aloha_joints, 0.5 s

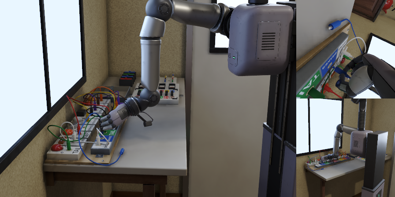R joints 107 -9 7 105 -2 65 -77, 554 -61 62, 79 -39 -47, 43 90 -2, 2, tips 16 28 90, 15 47 92, 6 38 53, -8 36 47. Torso joints 828. Base. Camera 586 1248 543, -14 -95 -28, -99 15 0
[1.868, -0.163, 0.124, 1.824, -0.032, 1.130, -1.349, 0.02, 0.016, 0.028, 0.090, 0.015, 0.047, 0.092, 0.006, 0.038, 0.053, -0.008, 0.036, 0.047, 0.828, 0.000, 0.000, 0.000]

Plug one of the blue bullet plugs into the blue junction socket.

[1.857, -0.168, 0.120, 1.799, -0.026, 1.074, -1.353, 0.00, 0.017, 0.033, 0.088, 0.016, 0.041, 0.089, 0.006, 0.038, 0.053, -0.008, 0.036, 0.047, 0.828, 0.000, 0.000, 0.000]
